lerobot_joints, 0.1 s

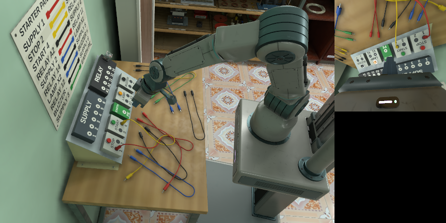R joints -54 31 -55 121 56 20 -29, 567 53 974, 44 -7 -89, 18 98 1, 0. Torso joints 536. Base. Camera 366 653 1692, 9 -63 -77, -98 -20 6
{"j1.pos": -54.1, "j2.pos": 31.5, "j3.pos": -54.5, "j4.pos": 121.5, "j5.pos": 55.5, "j6.pos": 20.3, "j7.pos": -29.4, "grip.pos": 0, "t1.pos": 535.8, "forward.pos": 0.0, "left.pos": 0.0, "turn_left.pos": 0.0}

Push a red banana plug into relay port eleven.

{"j1.pos": -50.6, "j2.pos": 30.3, "j3.pos": -49.5, "j4.pos": 124.3, "j5.pos": 63.7, "j6.pos": 12.8, "j7.pos": -37.4, "grip.pos": 0, "t1.pos": 535.5, "forward.pos": -0.1, "left.pos": 0.0, "turn_left.pos": 0.0}
